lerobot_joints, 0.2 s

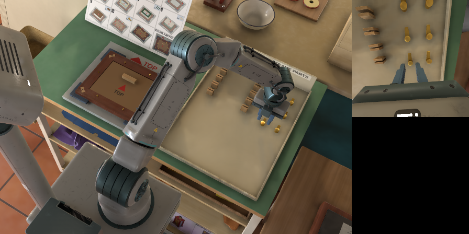R joints -1 54 -39 90 41 50 -52, 578 -237 47, 0 0 -100, -3 -100 0, 26. Torso joints 582. Base. Camera -280 -302 1319, 47 23 -85, 49 -87 4
{"j1.pos": -0.5, "j2.pos": 54.1, "j3.pos": -38.5, "j4.pos": 90.3, "j5.pos": 41.1, "j6.pos": 50.3, "j7.pos": -51.8, "grip.pos": 24, "t1.pos": 582.2, "forward.pos": 0.0, "left.pos": 0.0, "turn_left.pos": 0.0}

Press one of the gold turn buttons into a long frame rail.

{"j1.pos": 0.4, "j2.pos": 55.8, "j3.pos": -37.1, "j4.pos": 90.1, "j5.pos": 41.9, "j6.pos": 48.6, "j7.pos": -52.8, "grip.pos": 24, "t1.pos": 582.1, "forward.pos": 0.0, "left.pos": 0.1, "turn_left.pos": 0.0}
